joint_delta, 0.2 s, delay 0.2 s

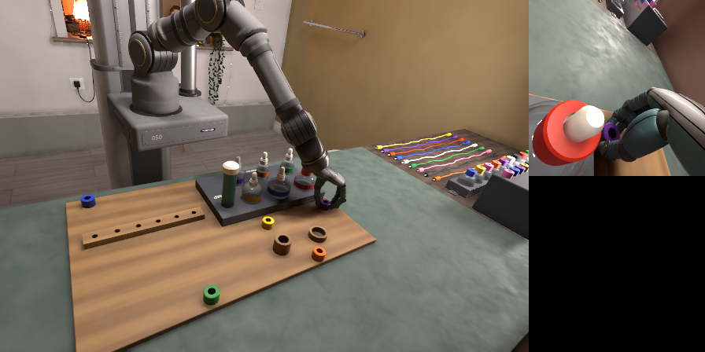R joints -20 53 -2 82 59 21 -80, 569 240 764, 0 0 -100, 67 74 0, 21, tips 12 22 105, 18 56 106, 4 54 106. Torso joints 496. Base. Camera 919 -292 1177, -64 57 -51, 60 79 13

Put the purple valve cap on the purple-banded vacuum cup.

R489472485514488514522484t503519493i499487495m500497497 B500500500
